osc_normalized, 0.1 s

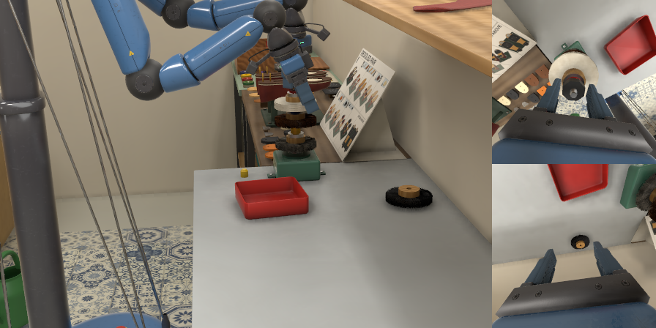R 539 -344 273, 38 -8 -92, 20 98 0, 72. L 598 -86 269, 0 0 -100, -85 -53 0, 50. Base. Camera -56 -1913 682, 25 91 -32, 96 -28 -4

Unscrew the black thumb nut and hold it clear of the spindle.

[0.000, 0.000, 0.000, 0.000, 0.000, 0.000, -0.53, 0.002, 0.001, 0.001, 0.000, 0.000, -0.318, -0.06, 0.000, 0.000, 0.000]
